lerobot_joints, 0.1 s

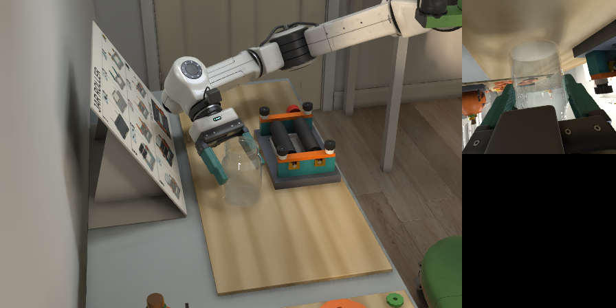R joints 34 64 -82 73 -62 84 -86, 794 206 74, -42 70 -57, -86 -52 0, 80. Torso joints 326. Base. Camera 884 1283 796, -6 -84 -54, -100 8 -3
{"j1.pos": 33.7, "j2.pos": 63.9, "j3.pos": -81.9, "j4.pos": 73.2, "j5.pos": -62.2, "j6.pos": 84.3, "j7.pos": -86.4, "grip.pos": 85, "t1.pos": 326.3, "forward.pos": 0.0, "left.pos": 0.0, "turn_left.pos": 0.0}

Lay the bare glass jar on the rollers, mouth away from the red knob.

{"j1.pos": 33.8, "j2.pos": 64.5, "j3.pos": -81.8, "j4.pos": 74.0, "j5.pos": -62.4, "j6.pos": 84.1, "j7.pos": -85.5, "grip.pos": 75, "t1.pos": 326.4, "forward.pos": 0.2, "left.pos": 0.2, "turn_left.pos": 0.0}
